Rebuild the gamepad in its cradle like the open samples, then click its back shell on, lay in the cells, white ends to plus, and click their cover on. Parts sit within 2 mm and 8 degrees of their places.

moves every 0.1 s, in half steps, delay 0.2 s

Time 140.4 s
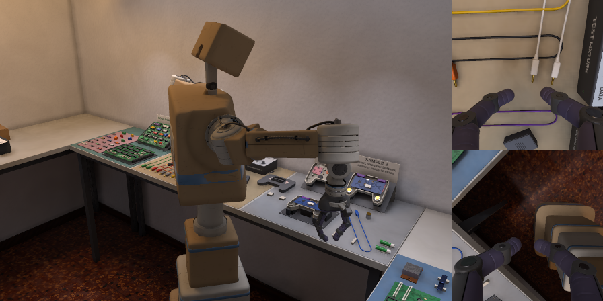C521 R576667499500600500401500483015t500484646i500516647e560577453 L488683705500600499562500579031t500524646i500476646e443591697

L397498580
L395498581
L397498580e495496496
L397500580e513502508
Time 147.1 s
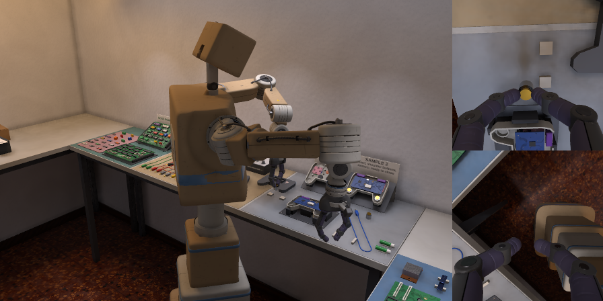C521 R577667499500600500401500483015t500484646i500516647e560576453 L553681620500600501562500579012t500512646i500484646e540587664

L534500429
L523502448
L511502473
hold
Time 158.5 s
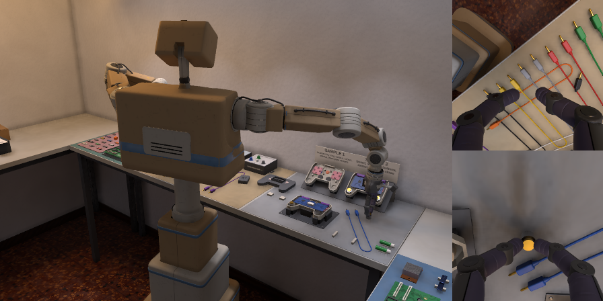C521 R639695586500600500438500421011t500487646i500515647e598596561 L421667691500600500472500596018t500518646i500483646e372576687

R468444495
R436438491
R408446485
R391466482
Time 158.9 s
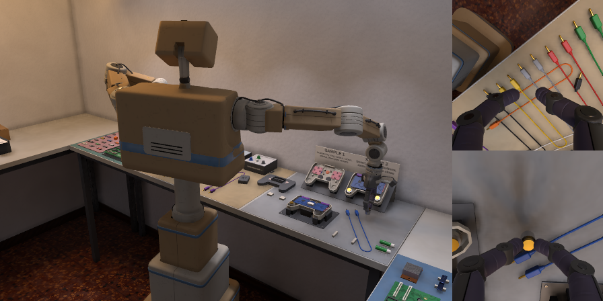C521 R636688585500600500438500421011t500487646i500515647e598593555 L421667691500600500472500596018t500518646i500483646e372576687

R382484483
R378494484498502501500
R379498483
R392498484
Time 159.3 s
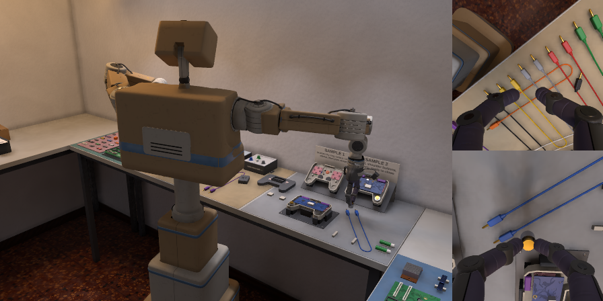C521 R616681583501600500438501421011t500487646i500515647e594593537 L421667691500600500472500596018t500518646i500483646e372576687

R405500485
R424504489
R443506491
R469502494
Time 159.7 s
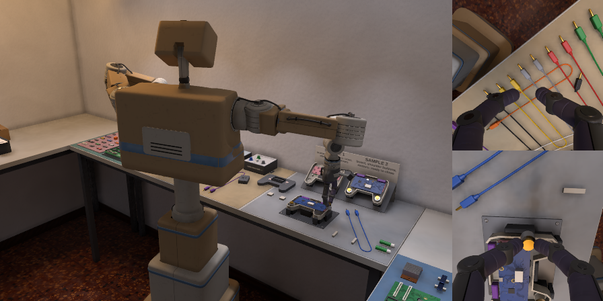C521 R594681580502600500438501422011t500487646i500515647e591594530 L421667691500600500472500596018t500518646i500483646e372576687

R485500496
R496498498
hold
hold
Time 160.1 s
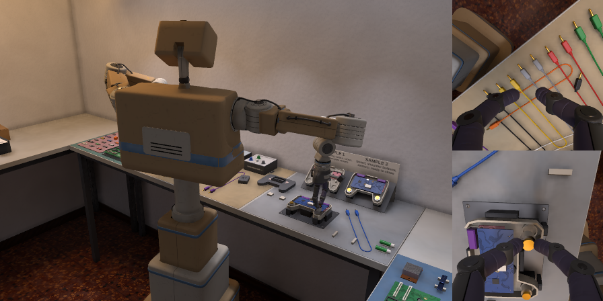C521 R587682579501600500438500422011t500487646i500515647e591594530 L421667691500600500472500596018t500518646i500483646e372576687

hold
R498508497
R497518495
R498522497
R498518497
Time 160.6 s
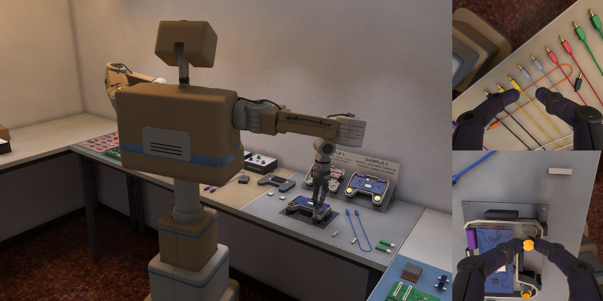C521 R587683578500600500438500422011t500487646i500515647e591594530 L421667691500600500472500596018t500518646i500483646e372576687

R499514498
R499510498
hold
R497500499
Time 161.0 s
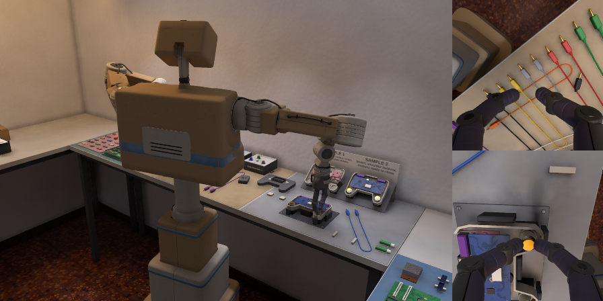C521 R587687578500600500438500422011t500487646i500515647e592594531 L421667691500600500472500596018t500518646i500483646e372576687

hold
hold
Rt500502500
Rt500501500i500498500
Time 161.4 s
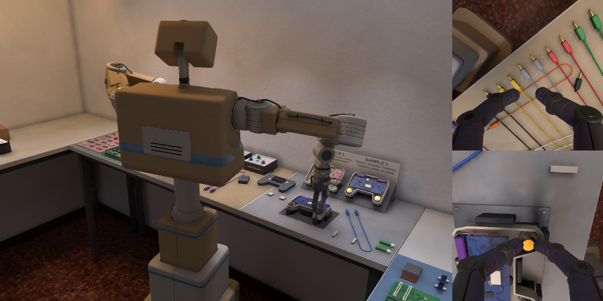C521 R587688578500600500438500422011t500487646i500515647e592594531 L421667691500600500472500596018t500518646i500483646e372576687

Rt500499500i500501500
Rt500497499i500504500
Rt500496500i500504500
Rt500497500
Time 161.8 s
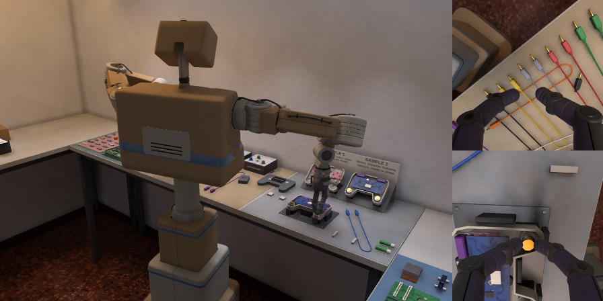C521 R587688578500600500438500422012t500486647i500515648e592594531 L421667691500600500472500596018t500518646i500483646e372576687

Ri500501500
Ri500500499
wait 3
R499480498t500494500i500505500
R498466504t500482500i500517500
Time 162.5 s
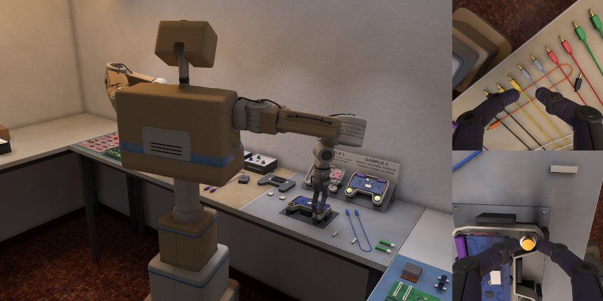C521 R587688578500600500438500422019t500482646i500518647e592594531 L421667691500600500472500596018t500518646i500483646e372576687

R486466533t500480500i500520500
R474474568
R467482600i500508500
R460488619e531480646
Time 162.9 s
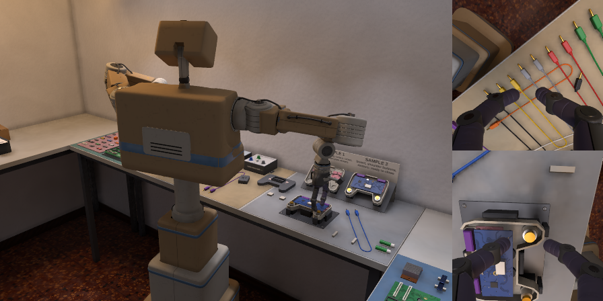C521 R586684581500600500438500422047t500467646i500531647e592594533 L421667691500600500472500596018t500518646i500483646e372576687

R457494629e515478657
R456496627
R456496624
R456496627
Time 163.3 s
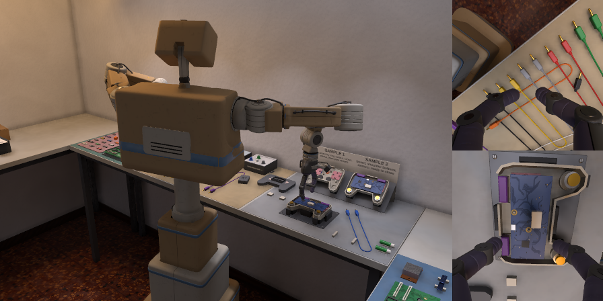C521 R579682604500600499438500422060t500461646i500538647e598590561 L421667691500600500472500596018t500518646i500483646e372576687

R459498627
R459498627
R457498626
R458500623
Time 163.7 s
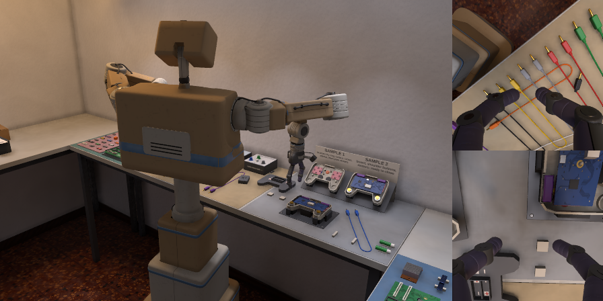C521 R571682630500600499438499422060t500461646i500538647e593589589 L421667691500600500472500596018t500518646i500483646e372576687

R462510611e423508596
R469520593e424514581
R479528565
R489530537
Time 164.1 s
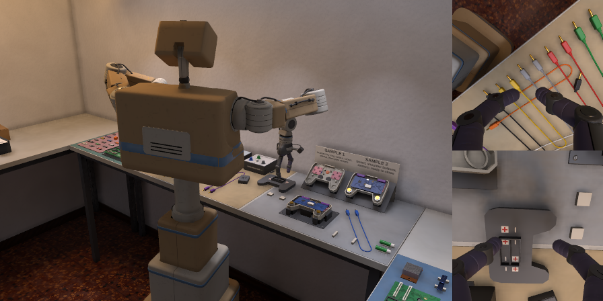C521 R562683656500600499438499422060t500461646i500538647e579590611 L421667691500600500472500596018t500518646i500483646e372576687

R496520515
hold
hold
R502498496
